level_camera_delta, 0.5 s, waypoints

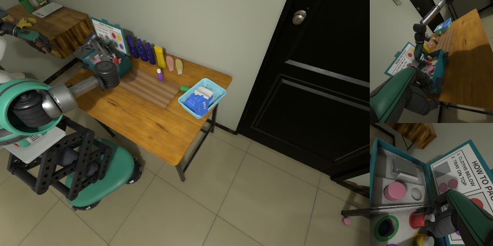R -541 707 979, 21 97 12, -28 -6 96, 12, tips 15 33 124, 23 56 124, 6 63 126, -10 43 56, -22 42 51. L -897 606 916, 17 99 1, -99 17 -2, 22, tips 15 -29 125, 21 -65 125, 4 -65 126, -13 -66 122, -28 -68 109. Base. Camera 1528, -6 86 51, 100 7 0

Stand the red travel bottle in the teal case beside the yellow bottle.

R500512500501500501488t500515495i500497499m499487494r500500500l501500501 L500500500499500499501t500500500i500500500m500500500r500500500l500500500 B499501500
